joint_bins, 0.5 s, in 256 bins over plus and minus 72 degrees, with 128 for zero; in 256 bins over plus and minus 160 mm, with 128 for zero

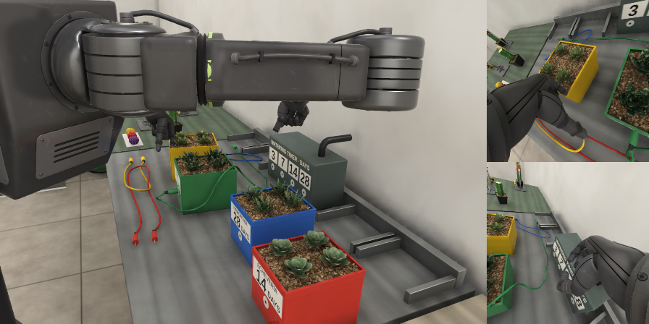R joints 89 57 -98 105 72 -42 55, 565 -167 1019, -5 35 -93, 99 14 0, 11, tips 14 23 90, 15 56 91, 5 36 62, -8 34 56, -18 33 51. L joints 102 41 -123 116 62 -58 105, 480 131 942, -22 -21 -95, -93 -26 27, 50, tips 12 5 105, 12 -77 107, 5 -37 63, -8 -34 55, -18 -33 50. Torso joints 772. Base. Camera -236 -554 1300, 79 48 -38, 52 -85 1

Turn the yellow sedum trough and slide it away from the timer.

128 128 128 128 128 128 128 35 128 128 128 128 128 128 128 128 128 128 128 128 128 128 128 128 128 128 131 126 126 131 116 128 128 128 128 123 128 128 128 128 128 128 128 128 128 128 128 128 128 128
